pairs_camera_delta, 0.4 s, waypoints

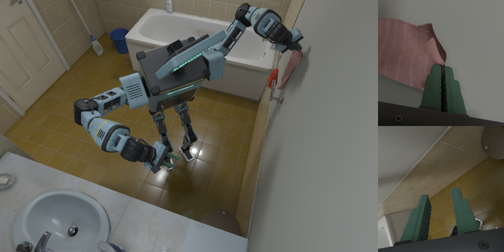R -64 154 941, 70 31 64, -47 88 8, 28. L 553 -395 1100, 79 14 60, 59 -45 -67, 3. Camera 2039, 0 -57 -82

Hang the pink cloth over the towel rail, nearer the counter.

R: position x=+0 y=-1 z=+0 rotation rx=+0.0 ry=+0.0 rz=-0.1 | L: position x=-8 y=+76 z=+122 rotation rx=-3.3 ry=+1.5 rz=+17.5 grip=-3
